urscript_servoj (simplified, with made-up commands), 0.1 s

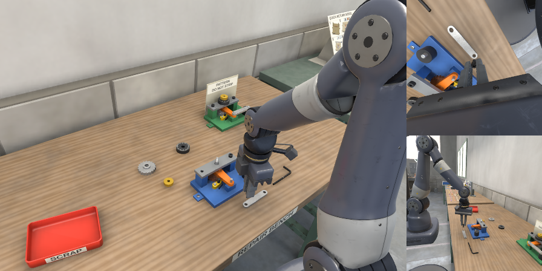R joints 16 18 116 0 46 -85, 354 -82 65, -1 0 -100, -94 35 1, 11. Torso joints 484. Base. Camera 14 365 641, 63 -51 -59, -60 -80 5
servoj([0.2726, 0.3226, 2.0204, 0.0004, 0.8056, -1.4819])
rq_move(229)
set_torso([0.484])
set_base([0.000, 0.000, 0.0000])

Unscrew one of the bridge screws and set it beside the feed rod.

servoj([0.2707, 0.3671, 2.0427, -0.0019, 0.7304, -1.3911])
rq_move(255)
set_base([0.000, 0.000, -0.0004])
